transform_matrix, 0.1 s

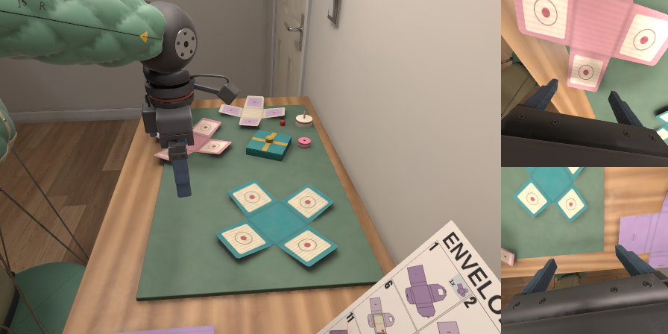R 627 -393 247, 0 0 -100, 0 -100 0, 110. L 590 -6 83, -9 -11 -99, 77 -63 0, 95. Base. Camera 641 -875 586, 17 79 -59, 98 -21 0
right matrix: 1.000 0.001 -0.002 0.627 0.001 -1.000 0.002 -0.393 -0.002 -0.002 -1.000 0.247; gripper: 0.110
left matrix: 0.627 0.774 -0.089 0.590 0.766 -0.634 -0.108 -0.006 -0.140 -0.001 -0.990 0.083; gripper: 0.095
base: 0.000 0.000 0.000

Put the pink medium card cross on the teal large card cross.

right matrix: 1.000 0.001 -0.002 0.627 0.001 -1.000 0.003 -0.394 -0.002 -0.003 -1.000 0.247
left matrix: 0.629 0.772 -0.089 0.590 0.764 -0.636 -0.109 -0.006 -0.141 0.001 -0.990 0.077
